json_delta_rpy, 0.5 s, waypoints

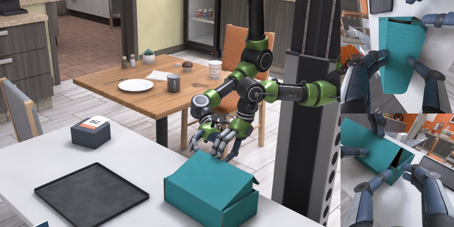R 505 -125 100, 90 36 -24, 43 -83 36, 22, tips 0 -20 145, 12 19 146, -12 19 147. L 528 -30 129, 74 -11 -66, -67 3 -75, 43, tips 0 30 146, 12 -29 146, -12 -30 147. Base. Camera 1567 643 825, -69 -60 -40, -65 76 -1

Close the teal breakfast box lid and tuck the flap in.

{"right": {"position": {"x": 0.6, "y": 0.1, "z": -0.2}, "thumb": {"thumb_x": 0.0, "thumb_y": -0.6, "thumb_z": 0.5}, "index": {"index_x": 0.0, "index_y": -0.1, "index_z": -0.1}, "middle": {"middle_x": 0.0, "middle_y": 0.4, "middle_z": 0.1}}, "left": {"position": {"x": 1.6, "y": 0.1, "z": -3.6}, "rotation": {"roll": -0.2, "pitch": -0.3, "yaw": 0.0}, "thumb": {"thumb_x": 0.0, "thumb_y": 0.9, "thumb_z": 0.1}, "index": {"index_x": 0.0, "index_y": 0.2, "index_z": 0.0}, "middle": {"middle_x": 0.0, "middle_y": 1.2, "middle_z": -0.1}}, "base": {"forward": -0.3, "left": 0.1, "turn_left": 0.0}}
